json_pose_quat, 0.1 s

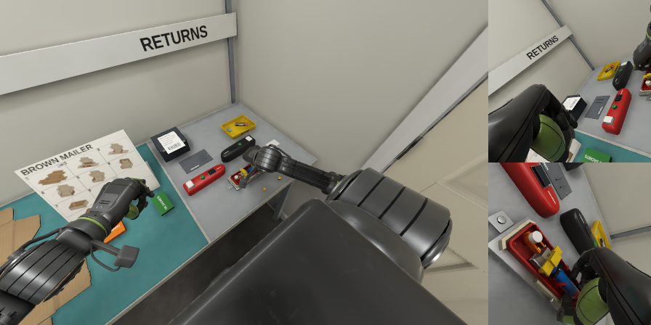R 386 -357 21, 0 -39 -92, 100 4 -2, 15, tips 17 25 107, 18 66 107, 7 44 68, -10 42 61, -22 40 54. L 405 15 180, 34 -35 -88, -63 61 -48, 0, tips 21 -44 80, 17 -47 124, 6 -44 74, -10 -40 66, -22 -38 60. Base. Head -39 52. Camera 80 -48 593, 49 -39 -78, -62 -78 0
{"right": {"position": [0.386, -0.357, 0.021], "rotation": [0.137, 0.677, 0.708, -0.146], "gripper": 0.015, "thumb": [0.017, 0.025, 0.107], "index": [0.018, 0.066, 0.107], "middle": [0.007, 0.044, 0.068], "ring": [-0.010, 0.042, 0.061], "little": [-0.022, 0.040, 0.054]}, "left": {"position": [0.405, 0.015, 0.180], "rotation": [0.090, -0.377, 0.892, -0.232], "gripper": 0.000, "thumb": [0.021, -0.044, 0.080], "index": [0.017, -0.047, 0.124], "middle": [0.006, -0.044, 0.074], "ring": [-0.010, -0.040, 0.066], "little": [-0.022, -0.038, 0.060]}, "base": [0.000, 0.000, 0.000], "head": [-0.673, 0.900]}

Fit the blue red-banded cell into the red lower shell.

{"right": {"position": [0.388, -0.357, 0.024], "rotation": [0.139, 0.677, 0.708, -0.145], "gripper": 0.016, "index": [0.016, 0.070, 0.108], "middle": [0.007, 0.044, 0.073], "ring": [-0.010, 0.040, 0.065], "little": [-0.021, 0.040, 0.058]}, "left": {"rotation": [0.089, -0.377, 0.892, -0.232], "thumb": [0.021, -0.044, 0.081], "index": [0.017, -0.048, 0.125], "middle": [0.006, -0.043, 0.074], "little": [-0.022, -0.039, 0.061]}}
